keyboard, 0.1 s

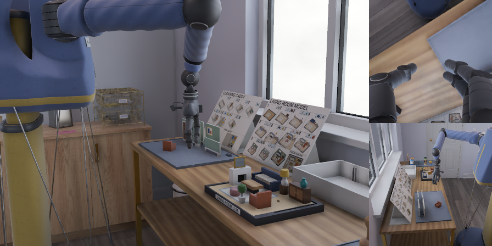R 22 383 1708, 0 100 2, 19 -2 98, 60, tips 0 -42 177, 15 40 178, -15 41 178. Base. Camera 508, 0 18 98, 100 2 0

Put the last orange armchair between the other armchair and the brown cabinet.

> a9 w27 e2
